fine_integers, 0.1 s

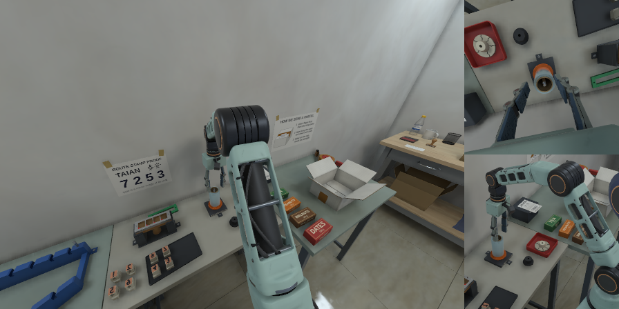R 587 -21 1017, -2 2 -100, -16 99 2, 61. Base. Camera 5 104 1541, 81 -30 -51, -34 -94 0
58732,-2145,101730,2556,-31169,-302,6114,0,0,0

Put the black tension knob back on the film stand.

54755,-3954,101785,2540,-31146,-305,5598,-3,-1,0
